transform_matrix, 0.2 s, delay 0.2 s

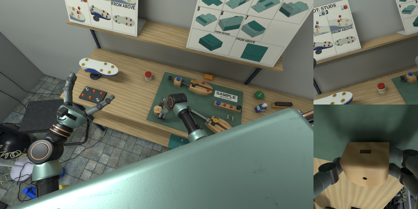R 479 -169 48, 34 22 -92, -87 46 -21, 51, tips 0 -34 145, 12 35 146, -12 34 146. L 467 99 427, 71 -70 10, -65 -70 -31, 126, tips 0 75 145, 12 -74 147, -12 -74 147. Base. Camera 113 -21 863, 44 -15 -88, -33 -95 0
right matrix: -0.372 -0.866 0.335 0.479 -0.862 0.456 0.222 -0.169 -0.345 -0.207 -0.916 0.048; gripper: 0.051; thumb: 0.000 -0.034 0.145; index: 0.012 0.035 0.146; middle: -0.012 0.034 0.146
left matrix: -0.287 -0.647 0.707 0.467 -0.148 -0.699 -0.699 0.099 0.946 -0.305 0.105 0.427; gripper: 0.126; thumb: 0.000 0.075 0.145; index: 0.012 -0.074 0.147; middle: -0.012 -0.074 0.147
base: 0.000 0.000 0.000

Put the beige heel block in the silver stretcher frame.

right matrix: -0.607 -0.704 0.369 0.474 -0.718 0.685 0.126 -0.248 -0.342 -0.188 -0.921 0.060; gripper: 0.037; thumb: 0.000 -0.010 0.138; index: 0.012 0.014 0.142; middle: -0.012 0.015 0.142
left matrix: -0.287 -0.647 0.707 0.467 -0.148 -0.699 -0.699 0.100 0.946 -0.305 0.105 0.427
